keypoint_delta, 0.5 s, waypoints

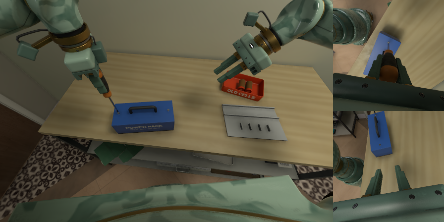R 177 293 329, -65 76 -6, -9 0 100, 30. L -188 274 267, 0 100 0, -29 0 96, 29. Base. Camera 521, 0 84 54, 100 0 0

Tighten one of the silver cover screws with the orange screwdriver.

R500500501 L500514500505500471495500529 B500500500
